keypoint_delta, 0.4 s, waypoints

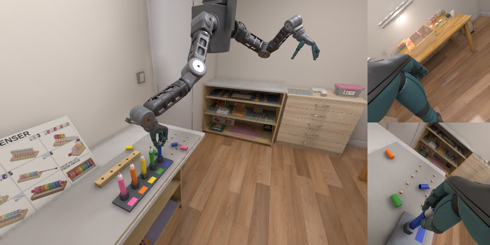R -126 446 683, 0 100 0, 47 0 88, 14, tips 15 32 125, 24 61 126, 6 61 126, -10 43 56. L 755 93 1118, 0 100 0, -81 0 59, 96, tips 15 12 123, 21 -106 124, 4 -106 125, -13 -107 122. Base. Camera 570, -1 43 90, 100 1 0

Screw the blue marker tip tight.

R499500502510499479490499516t500491499i500509499m500509499r500500503 L500500500 B500500500
